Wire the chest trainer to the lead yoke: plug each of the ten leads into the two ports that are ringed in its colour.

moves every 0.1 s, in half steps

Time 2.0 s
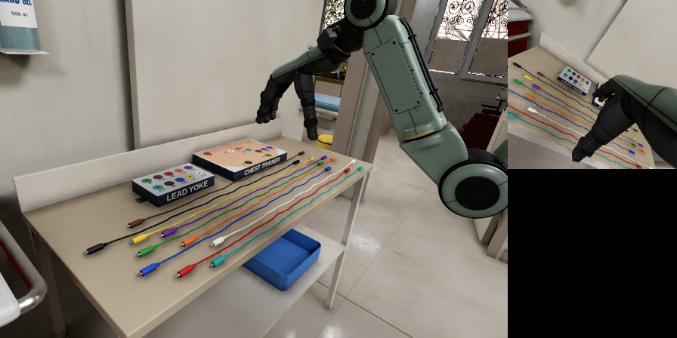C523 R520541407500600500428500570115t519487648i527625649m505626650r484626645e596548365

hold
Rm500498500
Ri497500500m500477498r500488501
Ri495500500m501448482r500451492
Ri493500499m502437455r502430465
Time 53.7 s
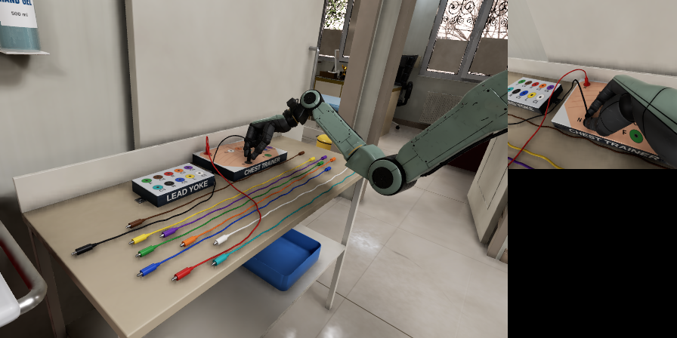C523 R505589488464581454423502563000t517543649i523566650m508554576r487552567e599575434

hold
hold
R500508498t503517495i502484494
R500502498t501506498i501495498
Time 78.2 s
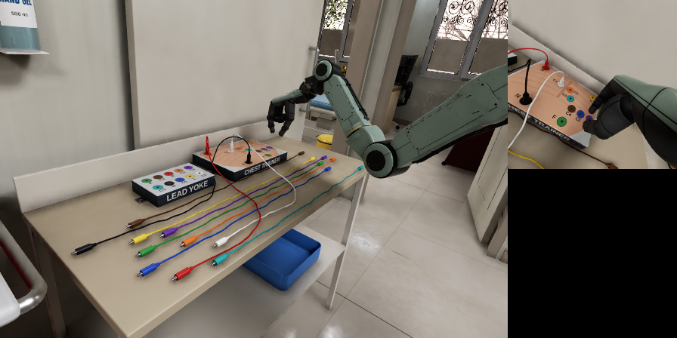C523 R531576517492600499422495562007t520537649i521575650m508552588r487549579e598568445

R618504494544500467500r500500501
R620512495547500466500
R616520496547500464500
R610528496547500466500
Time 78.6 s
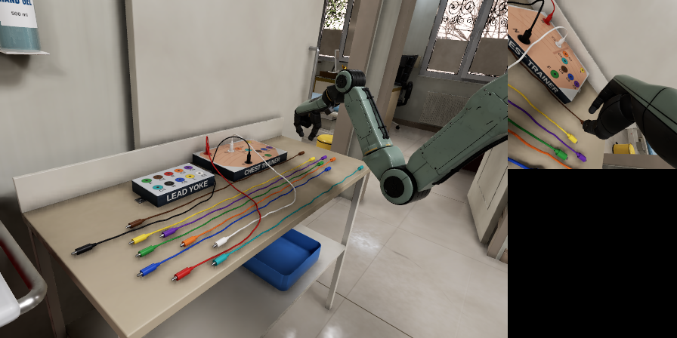C523 R558578518516593534420492560007t520537649i521575650m508552590r487549580e607580430

R601538499546502468500
R589552504544502469500
R578564510544502471500
R558562513536502476500
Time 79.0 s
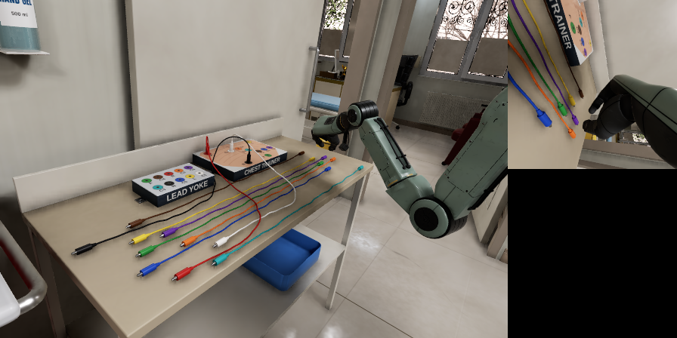C523 R575587520533574558419490558007t520537649i521575650m508552590r487549580e621589409

R536554512526502483500
R520544511517500489500
R508532508510500492500
R503516505505500495500
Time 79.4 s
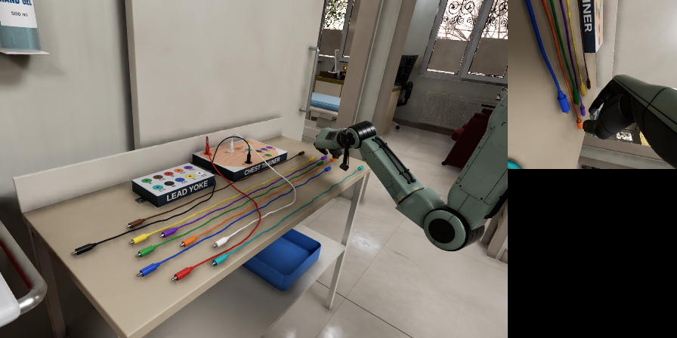C523 R581596523540562567419489558007t520537649i521575650m508552590r487549580e626591400

R502508500
hold
hold
R502508502t499501500
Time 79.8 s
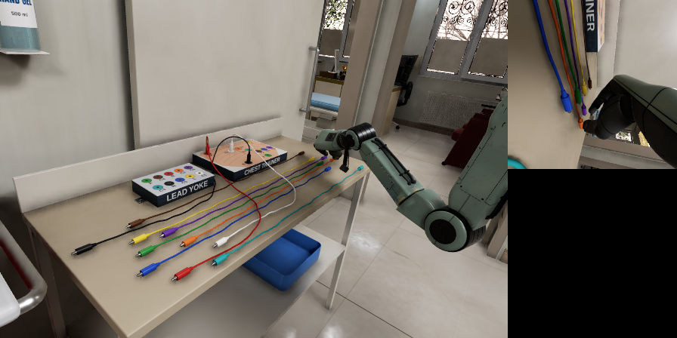C523 R582597523540561568419490557007t520537649i521575650m508552590r487549580e626591400

R503518505t499504500i500497500
R503522505t500505500i501496500
R503518505t500505500i500496500
R502512502t500501500i500499500
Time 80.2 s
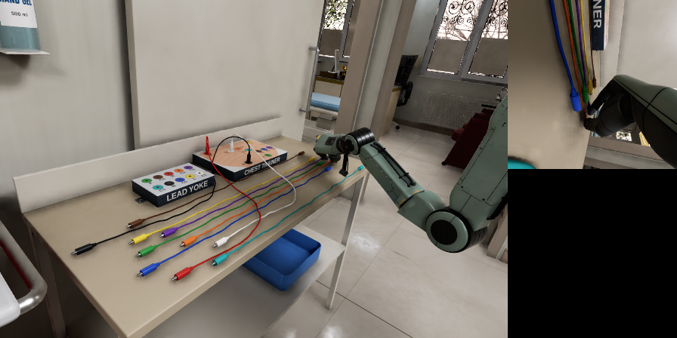C523 R582601524540561568419490558000t520542649i521571650m508552590r487549580e626591399

R500510500t500504499i500496499m500500499r500500499
Rt500501500i500499500m500501500r500499500
Rr500499500
Rt501505499i500496499m500500499r500500499
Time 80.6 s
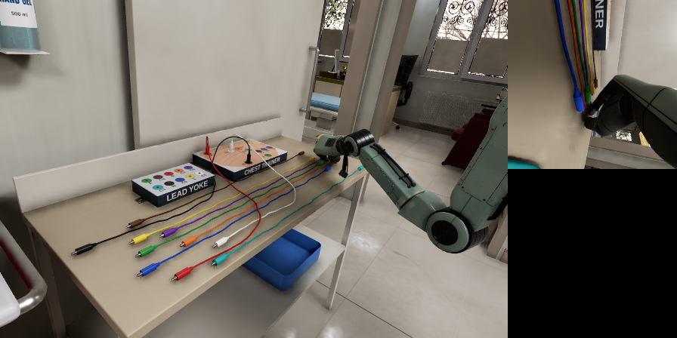C523 R582602524540561568419490557000t519544649i521570650m508553590r487548580e627592399

Rt502509497i502491497m500499496r500500496
Rt502511497i502490497
R502500502t501505498i501495498m500500498r500500498
R503500505t500498500i499502500m500500501r500500502
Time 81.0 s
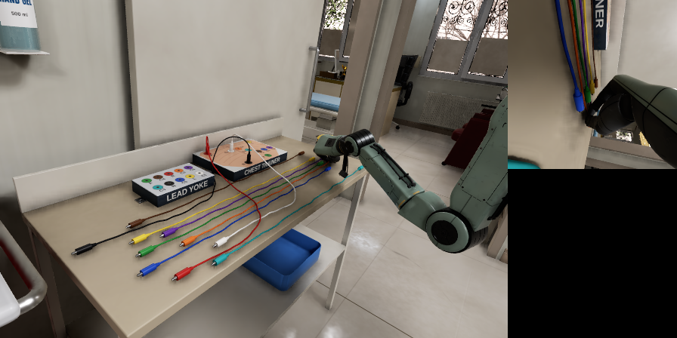C523 R582602524540561568419490557000t520548647i522566649m508552586r487548576e627592399

R505500507t500491501i499507501m500500503r500500503
R508500510t500490502i499509502r500500503
R511500513t500490501m500501502
R513502515t501493501
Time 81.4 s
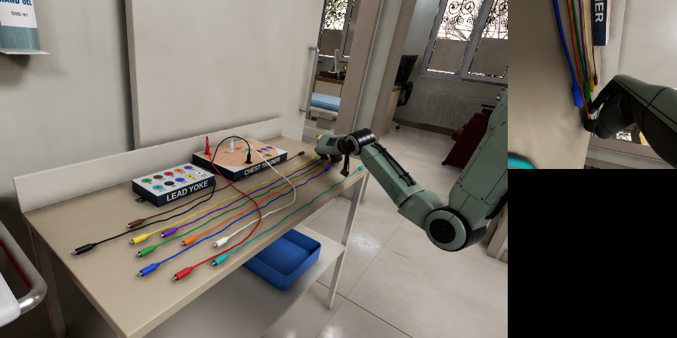C523 R584602527540561568419490557006t518538648i521574650m508552589r487548579e626591400

R509504512t501495501
R506506508
Rt502498501
hold
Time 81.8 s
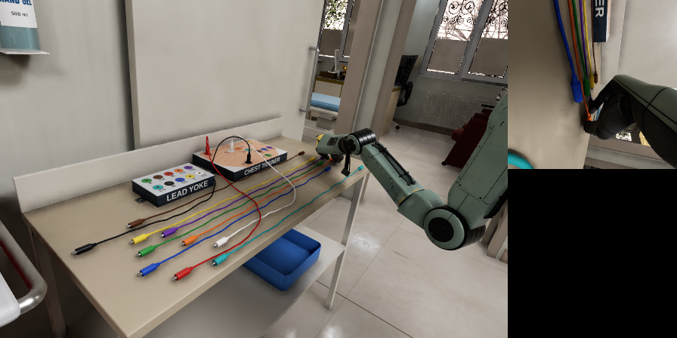C523 R585602528540561568419490557008t517536649i521575651m508553589r487548579e626591401

Rt504498500
Rt504499500
Rt505499500
Rt503503501i500496500
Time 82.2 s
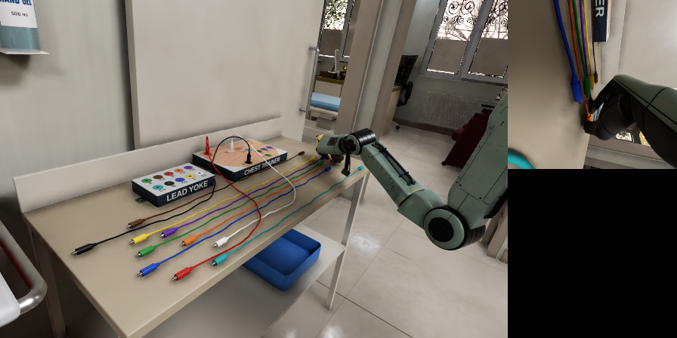C523 R585602528540561568419490557008t518536648i521575651m508553589r487548579e626591401

Rt502505501i500494500
R502506502t502505500i500493500
Rt502507500i501493500
Rt503507500i501493500
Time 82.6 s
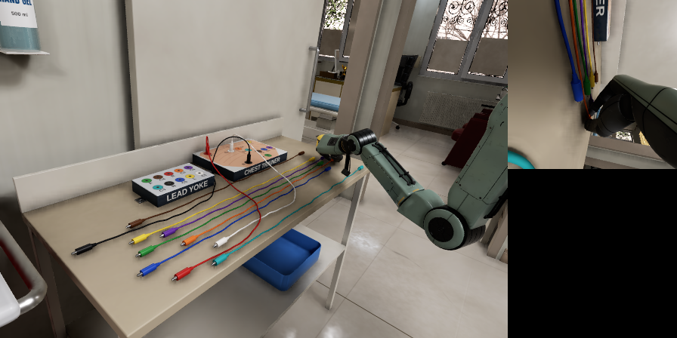C523 R586602528540561568419490558002t517540649i521569651m508553589r487548579e626591401

Rt503504499i501496499
Rt503508497i501492497m500500498r500501498
Rt504512496i502488495m500499496r500500496
Rt503513496i502487495
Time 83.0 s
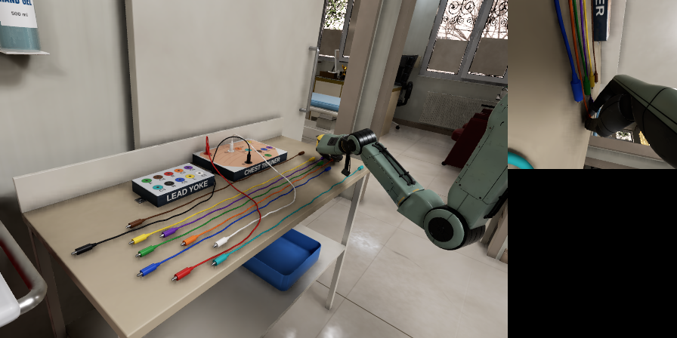C523 R586602529540561568419489557000t517542649i522567651m508552587r487548577e626591401

R500504498500500500500t503513496i502486495m500500496r500500496
Rm500500496r500500497
Rm500500496r500500497
Rm500500496r500501497
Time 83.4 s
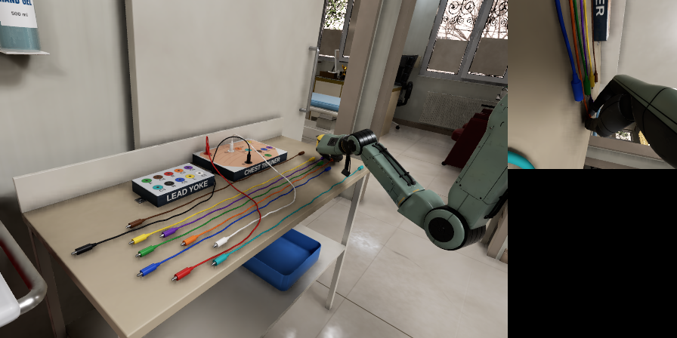C523 R586602529540561568419489557000t517542649i522567651m508552582r487548573e626591401

hold
Rm500500496r500501497
hold
Rm500501497r500501498
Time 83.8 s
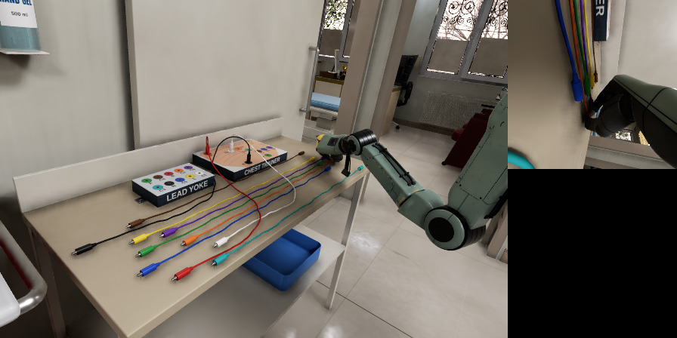C523 R586602529540561568419489557000t517542649i522567651m508552578r487550569e626591401

R498500500t504516495i503482494
R498492500t504517495i503481493m500501499r500502499
R494478499498500502500t504515495i503484494r500502499
R488460497495500503500t503511497i502489496m500501499
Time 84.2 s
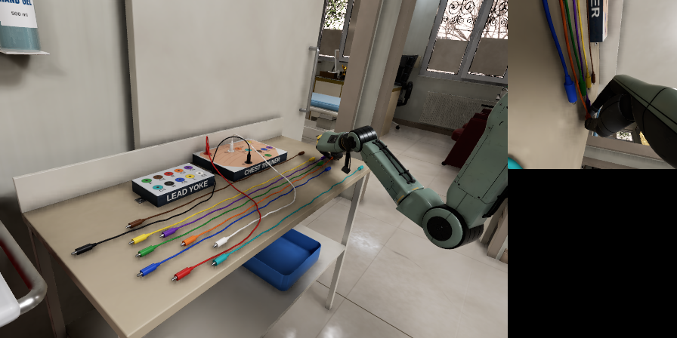C523 R585600528540562568419489558000t517542649i522566651m508554576r487552568e626591402

R472446498488500508500t502509498i501491497
R445432498476498515500
R421424496466498521500t503512497i502489497
R405430495460498524500t503514496i502487496
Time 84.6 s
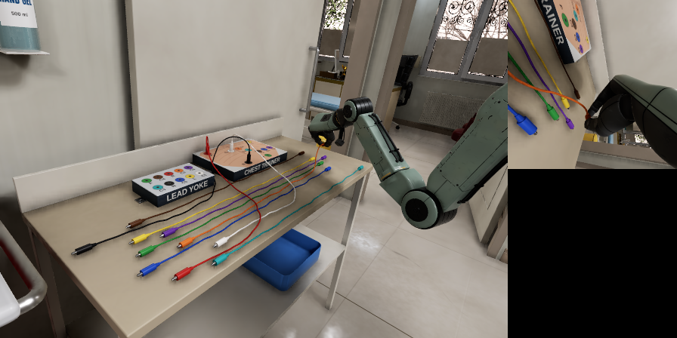C523 R571585527530578554419491558000t517541649i522567651m508555575r487552568e618588415

R397442495457498527500t503516495i503485494
R392450496454498529500t503517495i503483494
R390458495454498530500t503519494i503482493
R388464495452498532500
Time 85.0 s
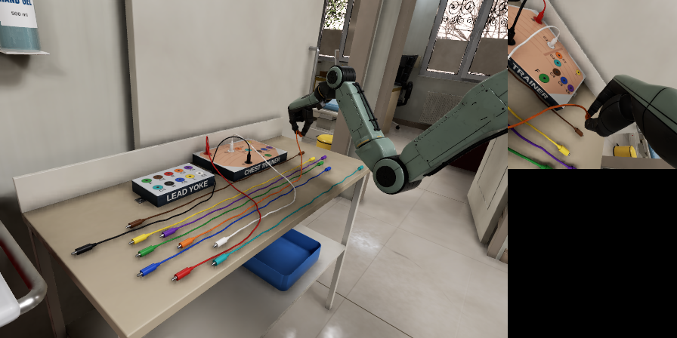C523 R549576525513595529420493560000t517542649i522566651m508555575r487552568e603576436

R388470495452500532500
R388478497454500532500t504519494
R388488497453500534500
R388498495453500534500
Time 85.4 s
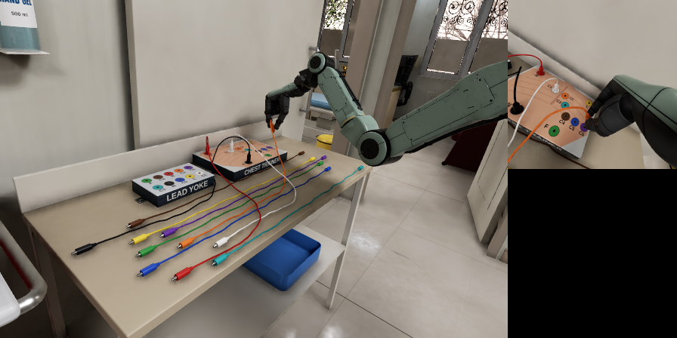C523 R520572522487598488421497561000t517542649i522566651m508555575r487552568e594562450

R394508496456502533500
R408526497460504530500
R423540497465504529500
R439546498470502524500
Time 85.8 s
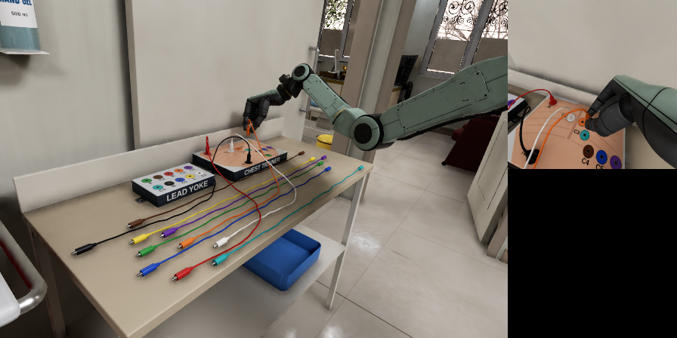C523 R500577520468586460422500562000t517542649i522566651m508555575r487552568e589554456

R459550501478502517500
R477546501487504513500
R489536502494504509500
R496526501497502503500
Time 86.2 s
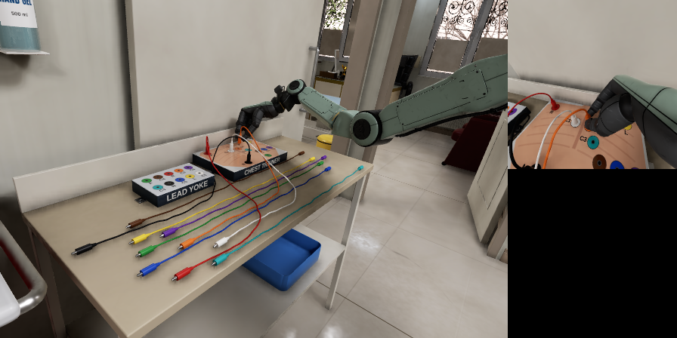C523 R495585519461579453422500563000t517542649i522566651m508555575r487552568e589551458

R498520500t504514496i502488496
R500514500t504509497i501492497
R500512500
R500510500
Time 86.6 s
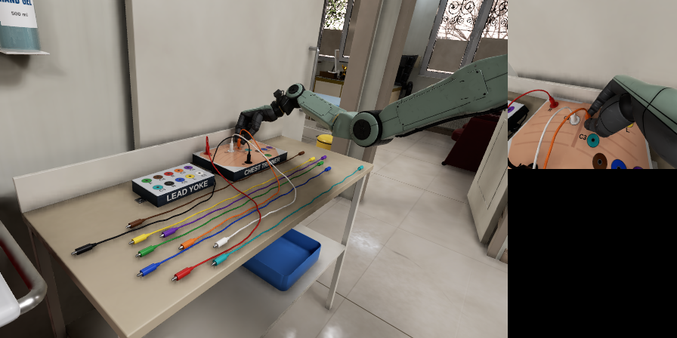C523 R494588519461579453423500563000t518541649i522567651m508555575r487552568e589551458

R500512500t503510498
R500512500i501491497
Rt502513497i502489497
Rt501514496i502487496
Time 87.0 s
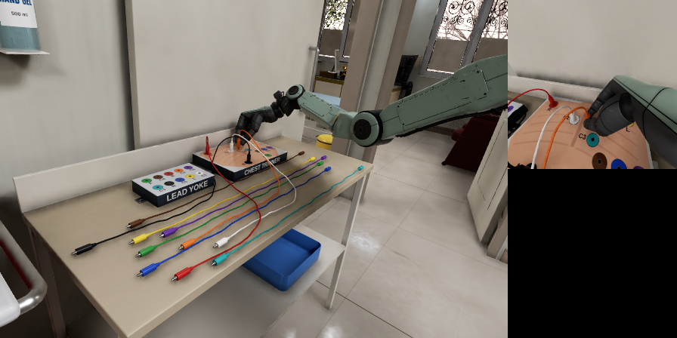C523 R494589520461579453423499563000t519542649i522567651m508555575r487552568e589551458

Rt501515495i503485495
Rt501517495i503483494
R500504498t501518494i503482493
R500496498t500518494
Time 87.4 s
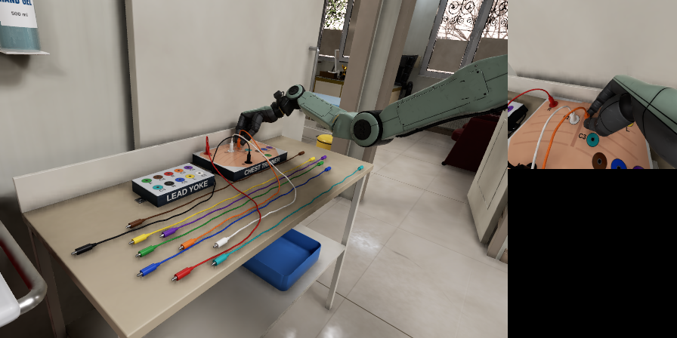C523 R495589520461579453423500563000t519542649i522566651m508555575r487552568e589551458

R500494498
R502494498t501515495i502485494
R503498497t502510497i502490496
R502502498t502508498i501491497
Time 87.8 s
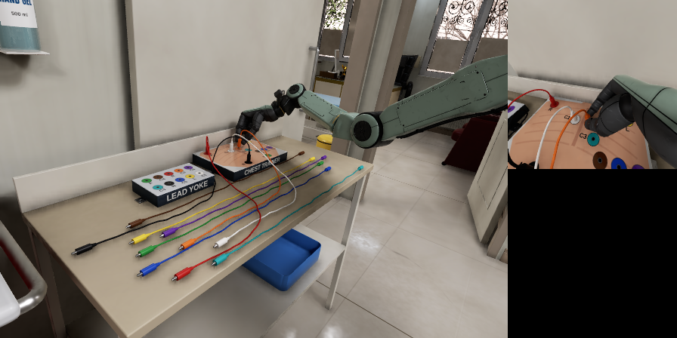C523 R495588519461579453423500563000t517542649i522567651m508555575r487552568e589552458

R500506500
R500508500
hold
R500506500t503511497i502490497
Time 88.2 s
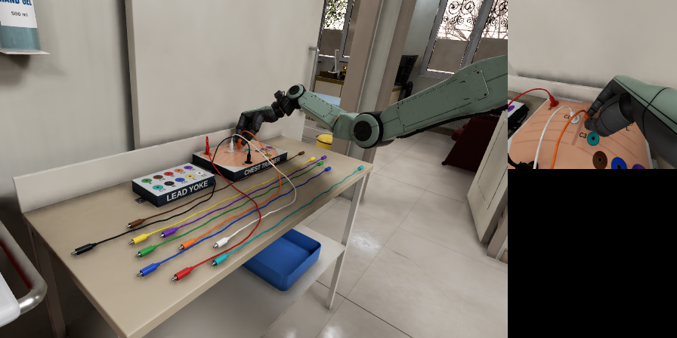C523 R495589519461579453423500563000t517542649i522566651m508555575r487552568e589552458

Rt503513496i502488496
Rt502515496i502486495
Rt502516495i502485494
R500502498t503518494i503482493
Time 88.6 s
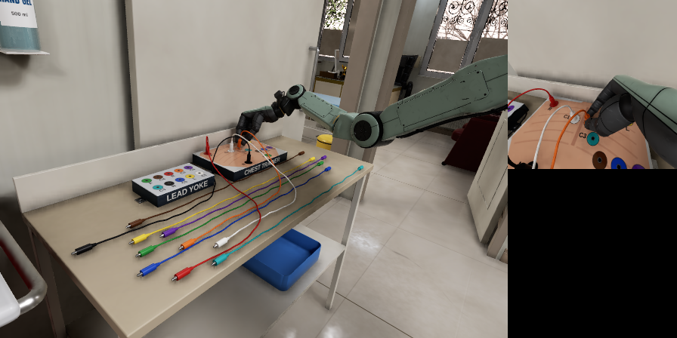C523 R495589519461579453423500563000t517542649i522566650m508555575r487552568e589552458

R500498498
R498496500
R494496499t503513496i502488496
R494498499t502509498i501492498
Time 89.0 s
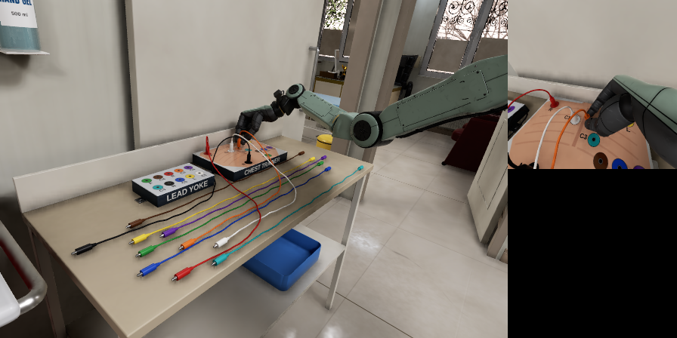C523 R494588519461579453423500563000t517543649i522567651m508555575r487552568e589552458

R496502499
R498504500i502491497
R500506500t502506499i501494498
R500506500t502508498i501492497
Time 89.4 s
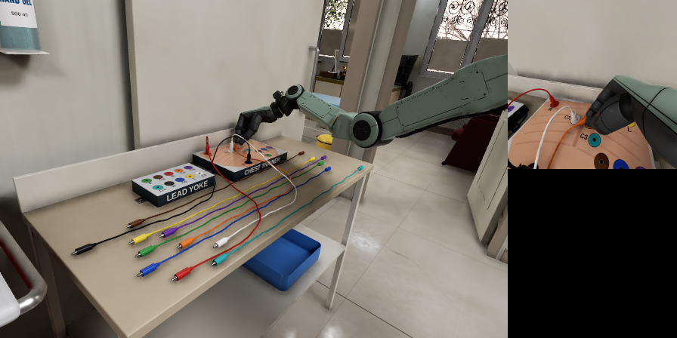C523 R494589519461579453423500563000t518547648i523562650m508555575r487552568e588552458

Rt502509497i501490497
Rt502511496i502488496
Rt503513496i503487495
Rt503515495i503485494
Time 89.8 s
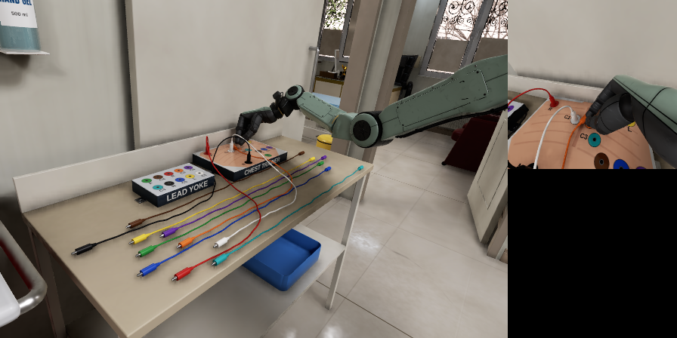C523 R494589519461579453423500563000t518548648i523561650m508555575r487552568e588552457

hold
Rt502507497i500493497m500501498r499501497
Rt501500500i499500500m500500499r500500498
Rt501500499m500499503r500499502
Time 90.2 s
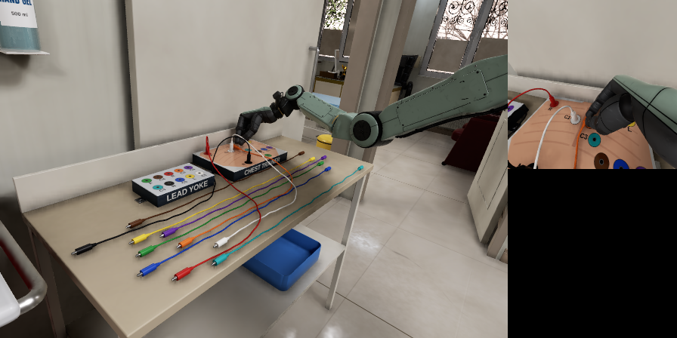C523 R494589519461579453423500563000t519547648i523562650m508555574r486552566e588552457

Rm500498505r500498505
Rm500499505r500498505
Rm500499504r500499503
Rr500499502
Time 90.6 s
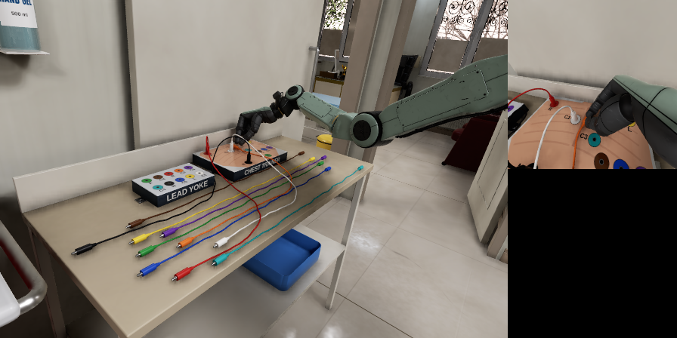C523 R494589519461579453423500563000t519546647i523562650m508553581r486550571e588552457

R502498502t501502500m500500502
R507488506t501499500i500503500m500500503r500499503
R512476511502498500500t501493501i499510501m500500506r500499506
R519460515507494497500t501491501i498514501m499500507r500499507
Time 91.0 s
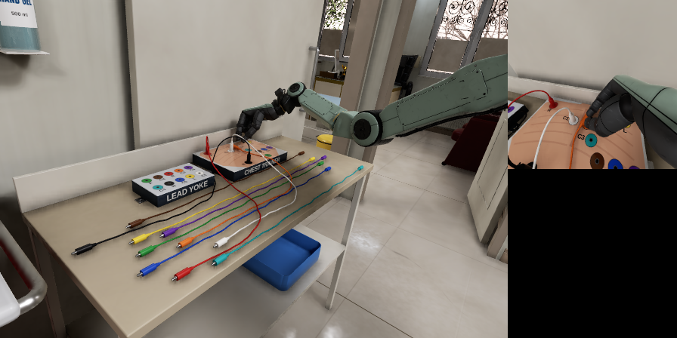C523 R496586521462580453422499563000t519542648i523568651m508553586r486549576e589551458

R522450513514486491500t500492501i498511500
R515448506524474485500t500496500
R508454494533466481500m500500501
R497462485539462482500
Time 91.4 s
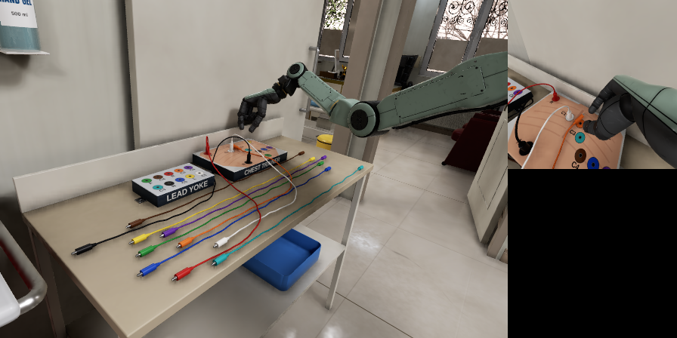C523 R500576522477590463412497548009t519536648i521576650m507553589r486548580e586546461

R492472480539460484500
R490476481538458488500
R488478481537458492500
R486476482534456494500
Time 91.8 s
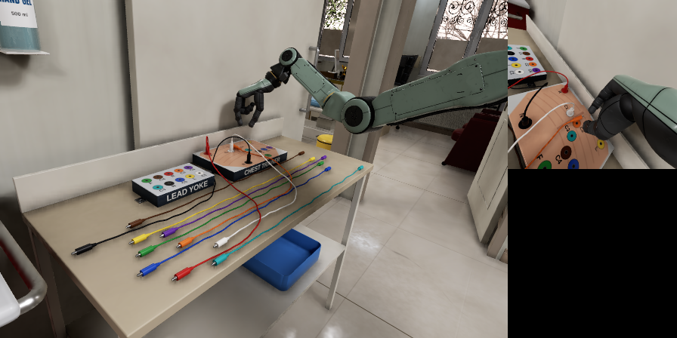C523 R498571518495599491401496513009t519536648i521576650m508553590r486548580e581543460

R483478484532454495500
R480480487531452499500
R480488489528450502500
R479510495524450503500
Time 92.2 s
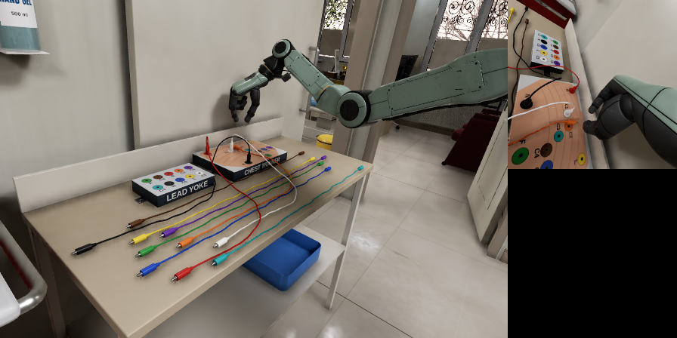C523 R493567517494599512403498475009t519536648i521576650m508553590r486548580e576539459

R478536499518452502500t500501500
R483548502512464501500
R488546506506478501500
R495536505502488500500
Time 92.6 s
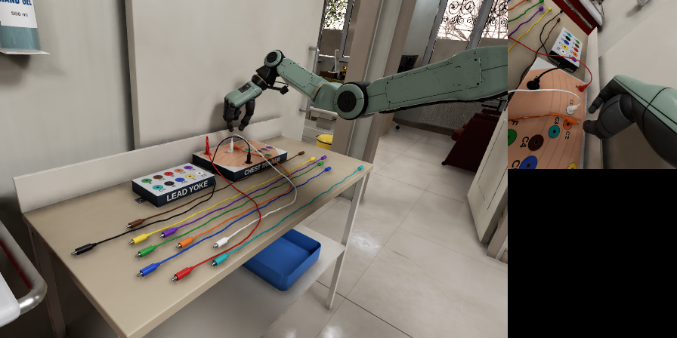C523 R490577518490598518412500452008t520537648i521576650m508553590r486548580e574534460

R497522503502494500500
R500512502
R500502500
hold
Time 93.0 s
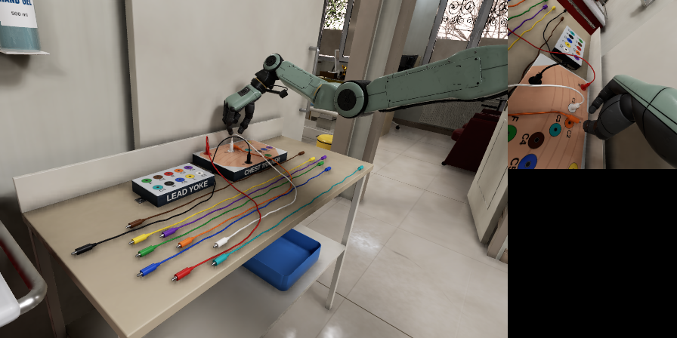C523 R490579518490598519413500450008t520537648i521576650m508553590r486548580e574533461

hold
Rt500499500i499501500
Rt500493502i499509502
Rt499478503i498526503
Rt500462501i499539500
Rt501460497i500538495
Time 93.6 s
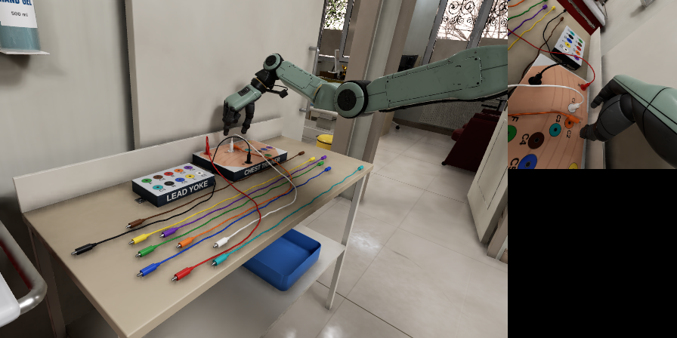C523 R490579518490598519413500451043t519515652i519603653m508553590r486548580e574533461

Rt501472496
hold
Ri500506498
hold
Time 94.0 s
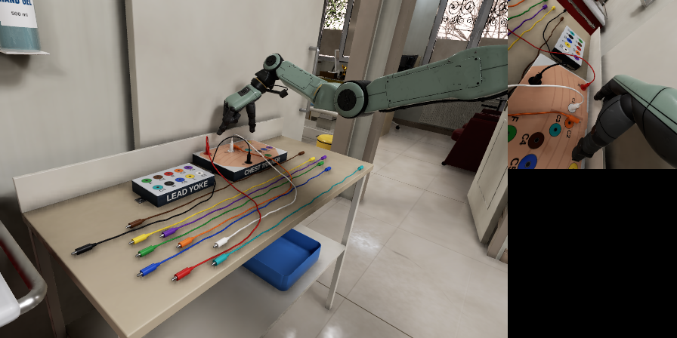C523 R490579518490598519413500451081t520487647i520621650m508553590r486548580e574533461

Rt500506501i500499500
Rt500510501i500495500
Rt500512501i500493500
Rt499511500i499494499
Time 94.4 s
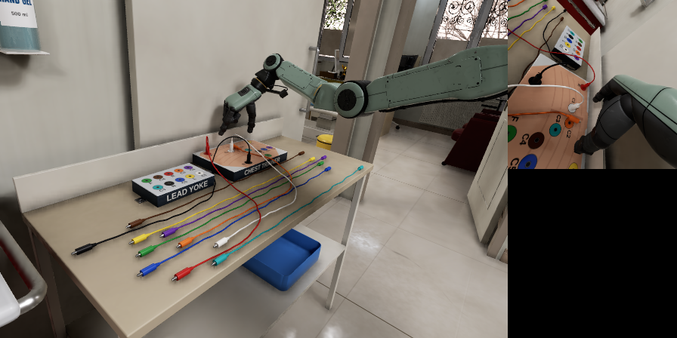C523 R490579518490598519413500451065t520499649i520612651m508553590r486548580e574533461

Rt500510500
Rt500510500i500495499
Rt500509497i500493500
Rt500510489i500490495
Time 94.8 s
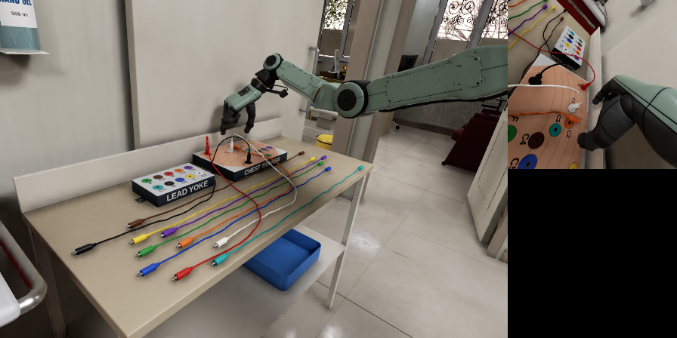C523 R490579518490598519413500451050t520510648i519606650m508553590r486548580e574533461

Rt501510484i500490490
Rt502507487i502490485
Rt502506490i503492485
Rt501507495i502491491
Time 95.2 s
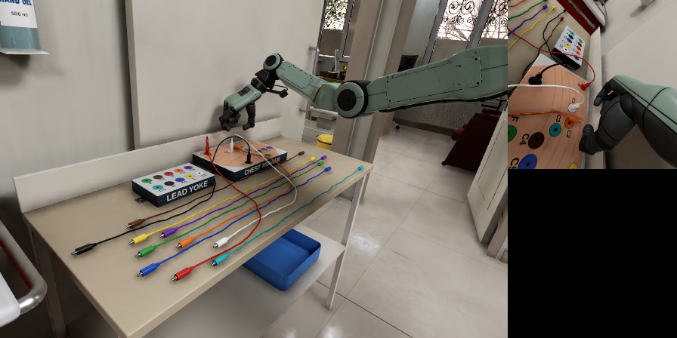C523 R490579518490598519413500451029t522523630i522589632m508553590r486548580e574533461

Rt500509497i501491496
Rt500509499i501490499
Ri500495500
Ri500495500
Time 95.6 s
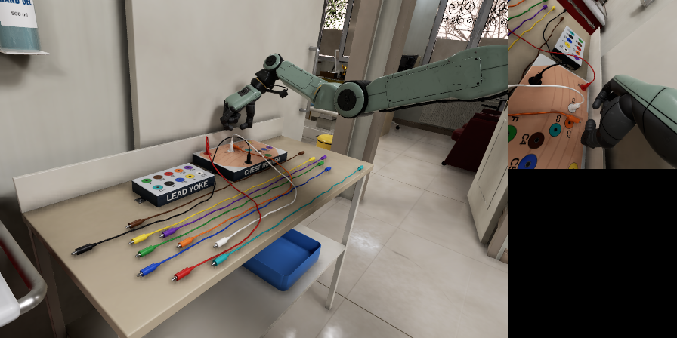C523 R490579518490598519413500451015t522533629i523580630m508553590r486548580e574533461

Rt500503500i500499500
Rt500497499i500497499m500500499r500500499
Rt500497500i500499500m501500500r501500500
Rt500501500i500498500m500500501r500500501
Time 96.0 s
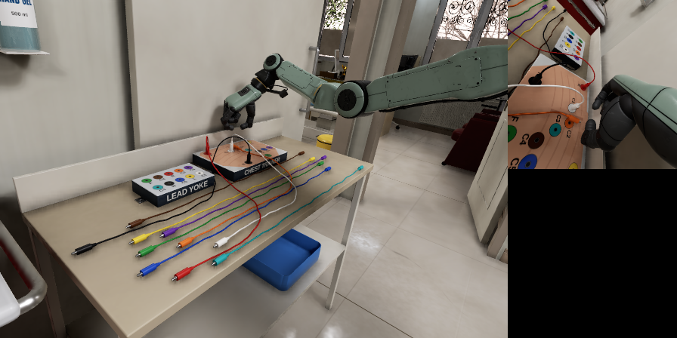C523 R490579518490598519413500451015t522531628i523578630m508553589r487548579e574533461

Rm500500501r500500501
Rt500504500
Rt500501499i500498499m500500499r500500499
Rt500501500i500499500m500500499
R500504500t500499500
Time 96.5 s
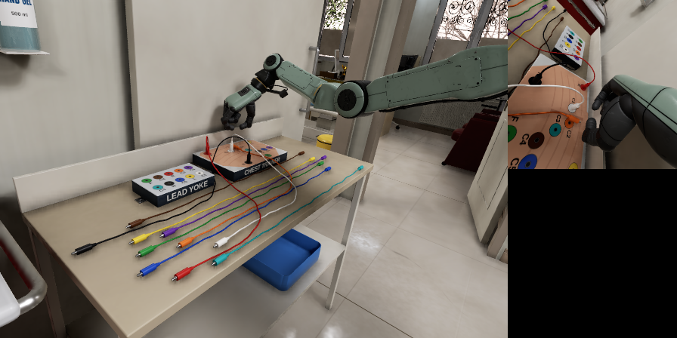C523 R490579518490598519413500451010t522535628i524576630m508552589r487548579e574533461

R500522498498498500500t500502500i500498500m500500499r500500499
R500540498t500500501i500500501m500500501r500500501
R500548500t500502499i500498499m499500500r500500499
R500546498t500501500i500501500m500500501r500500501
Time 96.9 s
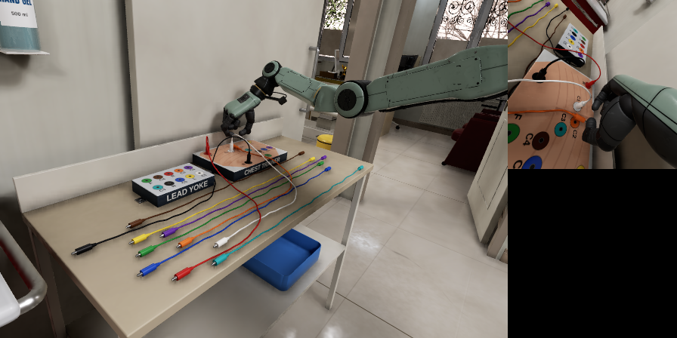C523 R490587518490598518413500450009t522536629i524575631m508552589r487548579e574533461

R500526498
hold
R500500500
hold
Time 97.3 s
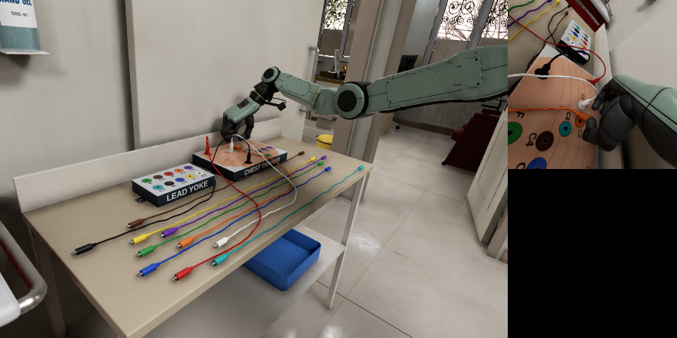C523 R490590517490598518413500450009t522537629i524576630m508552589r487548580e574533461

R500502500
R500514500
R500528500
R500528500
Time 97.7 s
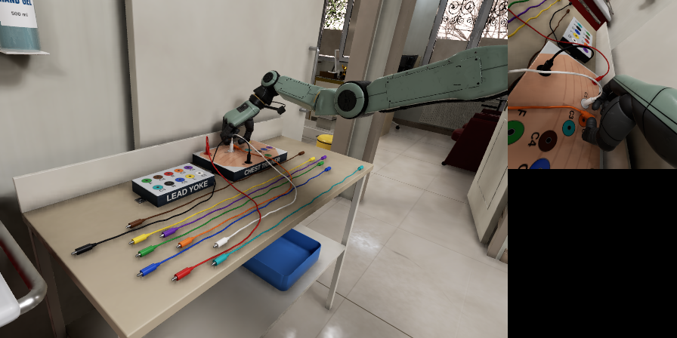C523 R490594517490598518414500450009t522537629i524576630m508552589r487548580e574533461

R500524500
R500518500
R500510500
hold
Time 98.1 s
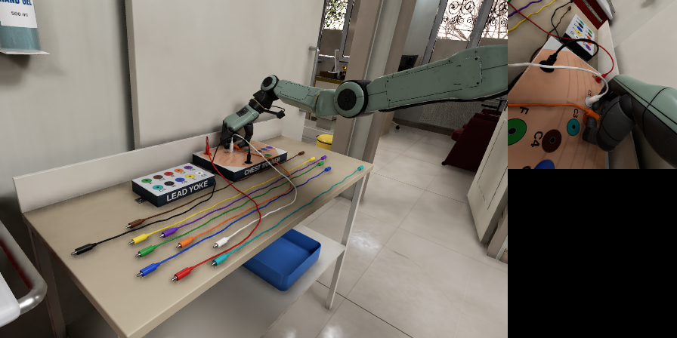C523 R489597517490598518414500450008t522537629i524576630m508552589r487548580e574532461

hold
Rt500503500i500497501
R500504500t500504500i500496501
Rt500504500i500496500
Ri500495500
